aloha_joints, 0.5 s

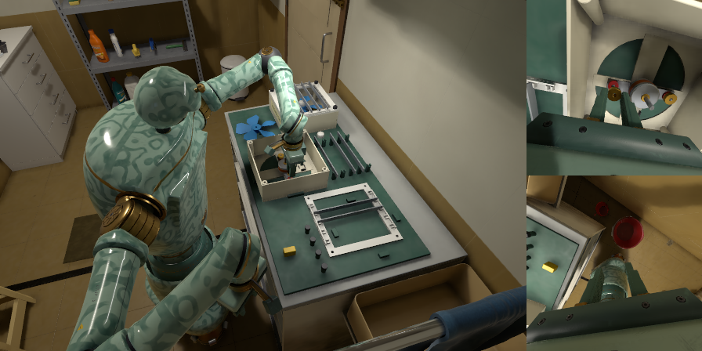R joints 136 77 -100 127 154 -128 121, 391 -340 995, 0 0 -100, -41 -91 0, 38. L joints 126 40 -113 119 128 -90 122, 453 164 896, -1 1 -100, -36 93 1, 23. Torso joints 211. Base. Camera 487 -575 1659, -12 67 -73, 99 14 -4
[2.200, 0.701, -1.969, 2.076, 2.229, -1.576, 2.130, 0.21, 2.367, 1.348, -1.746, 2.221, 2.679, -2.234, 2.111, 0.34, 0.211, 0.000, 0.000, 0.000]

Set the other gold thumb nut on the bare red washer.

[2.186, 0.698, -1.972, 2.081, 2.200, -1.559, 2.144, 0.17, 2.366, 1.348, -1.746, 2.221, 2.679, -2.233, 2.110, 0.34, 0.211, 0.000, 0.000, 0.000]
